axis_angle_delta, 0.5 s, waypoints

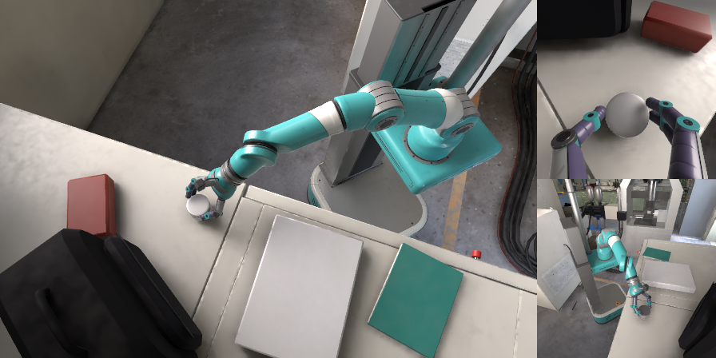R -3 -678 49, -1 -74 -68, -99 -10 12, 50, tips 0 -33 122, 10 30 123, -10 34 123. Camera 332 -645 909, -35 16 -92, 43 90 -1

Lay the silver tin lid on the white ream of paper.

position: 0.0 0.0 0.8; rotation: 0.72 0.69 -0.02 0.1; gripper: 2.8; thumb: 0.0 1.4 -0.2; index: 0.0 -1.0 -0.1; middle: 0.0 -1.3 -0.2
